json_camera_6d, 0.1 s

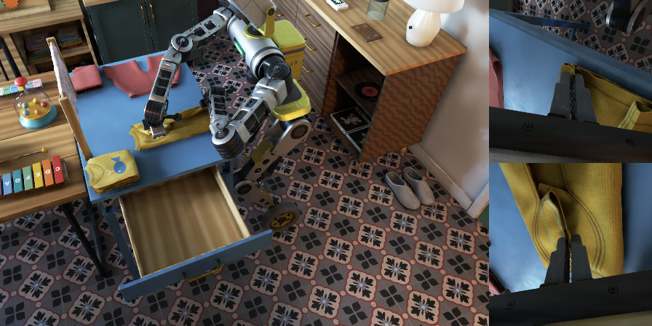R -349 -128 1593, -19 24 95, 35 92 -17, 5. L -154 -235 1704, -25 8 97, 31 95 0, 4. Base. Camera 1949, 0 -65 -76
{"right": {"position": [-0.349, -0.128, 1.593], "rotation": [0.918, -0.297, 0.261, 0.346, 0.923, -0.168], "gripper": 0.005}, "left": {"position": [-0.154, -0.235, 1.704], "rotation": [0.919, -0.297, 0.260, 0.307, 0.952, 0.003], "gripper": 0.004}, "base": [0.000, 0.000, 0.000]}

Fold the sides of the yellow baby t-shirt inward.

{"right": {"position": [-0.348, -0.126, 1.593], "rotation": [0.919, -0.298, 0.259, 0.347, 0.923, -0.169], "gripper": 0.007}, "left": {"position": [-0.152, -0.232, 1.703], "rotation": [0.919, -0.296, 0.262, 0.296, 0.954, 0.042], "gripper": 0.006}, "base": [0.000, 0.000, 0.000]}
